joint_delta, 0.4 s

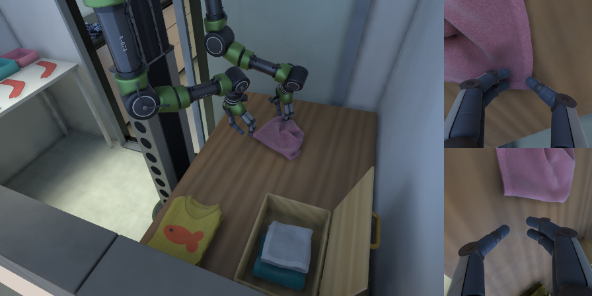R joints -57 -8 96 14 -93 62, 285 59 79, 42 0 -91, 90 -8 42, 28, tips 0 -23 145, 12 22 146, -12 22 146. L joints 5 -4 80 -26 -106 -42, 364 291 20, 2 -1 -100, -81 59 -2, 26, tips 0 22 145, 12 -21 147, -12 -21 147. Torso joints 795. Base. Camera 659 -713 813, -39 61 -69, 87 48 -7

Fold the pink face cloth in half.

Rt500500500i500500500m500500500 L500502494501504502485t500492497i500508498m500508498 B500500500
